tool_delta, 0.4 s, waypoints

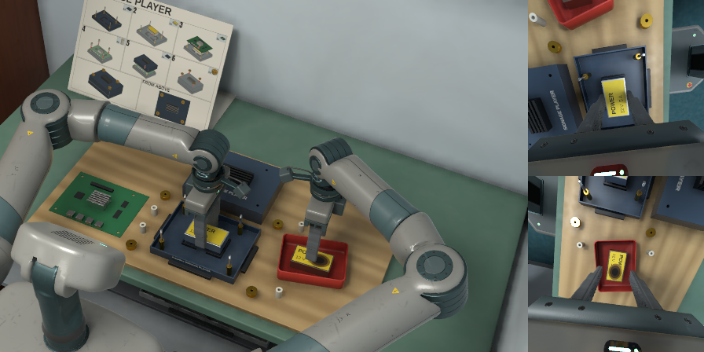R 202 1319 1072, 0 100 0, 31 0 95, 64. L -38 1362 1122, 0 100 0, -38 0 -92, 49. Base. Camera 2214, 5 72 69, 100 -7 0

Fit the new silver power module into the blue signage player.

R500500500500500500500 L500499501500500500489 B500500500
